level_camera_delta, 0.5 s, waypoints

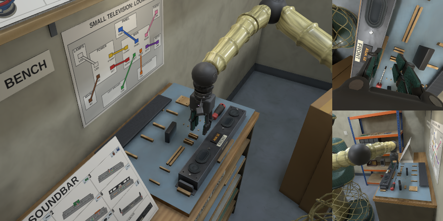R 127 778 879, 1 100 -1, -87 1 50, 38. Base. Camera 897, 0 62 78, 100 1 0

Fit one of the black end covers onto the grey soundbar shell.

R383506541500491500504 B500500500
